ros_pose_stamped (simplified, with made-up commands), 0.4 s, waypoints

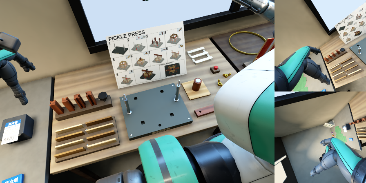R 459 159 654, -31 73 61, 50 67 -55, 96, tips 15 -12 123, 24 105 124, 6 106 125, -10 40 66, -21 39 60. L 349 483 472, 0 0 -100, -100 -1 0, 96, tips 15 12 123, 23 -106 124, 6 -106 125, -10 -40 66, -22 -39 59. Base. Camera -9 238 796, 58 -7 -81, -25 -96 -10
right_pose: {position: {x: 0.4586, y: 0.1588, z: 0.6543}, orientation: {x: -0.363, y: -0.251, z: -0.181, w: 0.879}}
right_gripper: {position: 0.0960}
right_thumb: {thumb_x: 0.0151, thumb_y: -0.0123, thumb_z: 0.1230}
right_index: {index_x: 0.0238, index_y: 0.1054, index_z: 0.1243}
right_middle: {middle_x: 0.0062, middle_y: 0.1063, middle_z: 0.1253}
right_ring: {ring_x: -0.0098, ring_y: 0.0398, ring_z: 0.0661}
right_little: {little_x: -0.0214, little_y: 0.0385, little_z: 0.0602}
left_pose: {position: {x: 0.3491, y: 0.4834, z: 0.4719}, orientation: {x: -0.710, y: 0.704, z: 0.001, w: 0.002}}
left_gripper: {position: 0.0960}
left_thumb: {thumb_x: 0.0151, thumb_y: 0.0123, thumb_z: 0.1230}
left_index: {index_x: 0.0233, index_y: -0.1055, index_z: 0.1243}
left_middle: {middle_x: 0.0059, middle_y: -0.1062, middle_z: 0.1253}
left_ring: {ring_x: -0.0098, ring_y: -0.0401, ring_z: 0.0660}
left_little: {little_x: -0.0216, little_y: -0.0386, little_z: 0.0594}
base: {forward: 0.0000, left: 0.0000, turn_left: 0.000}

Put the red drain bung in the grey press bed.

right_pose: {position: {x: 0.6101, y: 0.0290, z: 0.6393}, orientation: {x: -0.149, y: 0.272, z: -0.150, w: 0.939}}
right_thumb: {thumb_x: 0.0149, thumb_y: -0.0120, thumb_z: 0.1231}
right_index: {index_x: 0.0231, index_y: 0.1056, index_z: 0.1243}
right_middle: {middle_x: 0.0059, middle_y: 0.1063, middle_z: 0.1253}
right_ring: {ring_x: -0.0098, ring_y: 0.0399, ring_z: 0.0659}
right_little: {little_x: -0.0212, little_y: 0.0385, little_z: 0.0602}
left_pose: {position: {x: 0.3491, y: 0.4833, z: 0.4718}, orientation: {x: -0.710, y: 0.704, z: 0.002, w: 0.002}}
left_thumb: {thumb_x: 0.0150, thumb_y: 0.0120, thumb_z: 0.1231}
left_index: {index_x: 0.0231, index_y: -0.1057, index_z: 0.1242}
left_middle: {middle_x: 0.0060, middle_y: -0.1062, middle_z: 0.1253}
left_ring: {ring_x: -0.0098, ring_y: -0.0402, ring_z: 0.0659}
left_little: {little_x: -0.0215, little_y: -0.0386, little_z: 0.0593}
